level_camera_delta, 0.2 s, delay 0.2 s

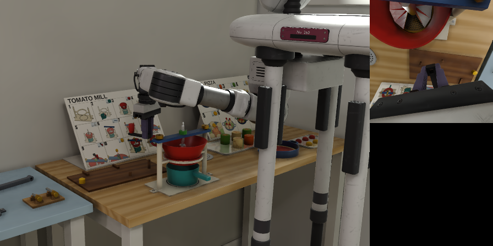R -132 457 1661, 0 100 1, -50 1 -86, 21. Base. Camera 622, 0 24 97, 100 -1 0

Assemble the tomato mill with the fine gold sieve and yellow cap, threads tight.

R537461486500597500479 B500500500
